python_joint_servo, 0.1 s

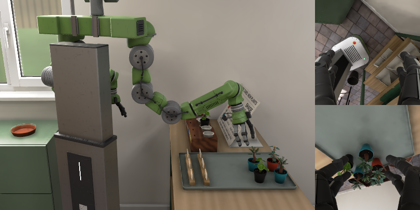R joints 64 0 40 78 126 125 74, 256 -665 153, -4 -34 -94, 100 -9 0, 75, tips 19 -46 146, 18 45 146, -18 46 147, -18 -45 146. L joints -10 -47 65 93 122 145 -77, 340 149 117, 0 0 -100, 87 -49 0, 126, tips 18 74 147, 18 -74 147, -18 -74 147, -18 74 147. Torso joints 768. Base. Camera -1218 -906 797, 86 41 -31, 43 -90 -1
right.servo_j([1.121, 0.001, 0.697, 1.355, 2.196, 2.177, 1.290])
right.gripper.move(0.075)
right.move_thumb(0.019, -0.046, 0.146)
right.move_index(0.018, 0.045, 0.146)
right.move_middle(-0.018, 0.046, 0.147)
right.move_ring(-0.018, -0.045, 0.146)
left.servo_j([-0.179, -0.812, 1.134, 1.623, 2.136, 2.530, -1.339])
left.gripper.move(0.126)
left.move_thumb(0.018, 0.074, 0.147)
left.move_index(0.018, -0.074, 0.147)
left.move_middle(-0.018, -0.074, 0.147)
left.move_ring(-0.018, 0.074, 0.147)
torso.move(0.768)
base.move(0.000, 0.000, 0.000)

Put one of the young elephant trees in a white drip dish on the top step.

right.servo_j([1.139, 0.013, 0.678, 1.349, 2.218, 2.145, 1.295])
right.move_ring(-0.018, -0.046, 0.146)
